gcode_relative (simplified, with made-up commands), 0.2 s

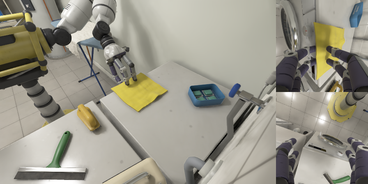R 567 -163 964, 0 0 -100, -48 88 0, 202, tips 30 -117 235, 29 116 235, -29 116 235, -29 -116 235. L 596 582 865, 70 8 -70, 70 9 71, 34, tips 29 29 235, 29 -31 235, -29 -31 235, -29 31 234. Camera 1188 292 1396, -62 37 -69, 54 84 -4

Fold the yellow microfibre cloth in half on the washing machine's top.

T1 G91 G1 X-0.1 Y-0.1 Z0.0
T2 G91 G1 X-3.3 Y-0.6 Z0.9 A0.0 B0.0 C0.0 S24.7
T2 M100 (thumb) 0.0 -3.1 0.0
T2 M100 (index) 0.0 2.4 0.0
T2 M100 (middle) 0.0 2.4 0.0
T2 M100 (ring) 0.0 -2.4 0.0
